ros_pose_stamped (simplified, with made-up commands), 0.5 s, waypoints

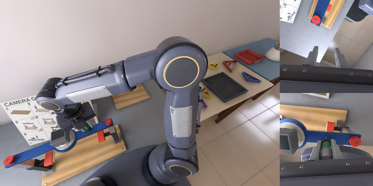R 304 98 296, 1 0 -100, 17 -98 0, 23. L 241 439 372, 0 0 -100, -93 -36 0, 41. Base. Camera 41 -29 759, 57 -25 -78, -41 -91 0
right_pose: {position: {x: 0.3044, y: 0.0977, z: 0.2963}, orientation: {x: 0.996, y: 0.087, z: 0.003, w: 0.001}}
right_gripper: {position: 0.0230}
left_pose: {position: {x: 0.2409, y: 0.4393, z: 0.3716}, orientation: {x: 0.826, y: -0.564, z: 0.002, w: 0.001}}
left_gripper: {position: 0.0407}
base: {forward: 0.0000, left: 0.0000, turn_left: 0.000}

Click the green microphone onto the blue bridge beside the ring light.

right_pose: {position: {x: 0.3072, y: 0.0975, z: 0.2868}, orientation: {x: 0.996, y: 0.087, z: -0.001, w: -0.001}}
right_gripper: {position: 0.0006}
left_pose: {position: {x: 0.2409, y: 0.4392, z: 0.3716}, orientation: {x: 0.826, y: -0.564, z: 0.002, w: 0.000}}
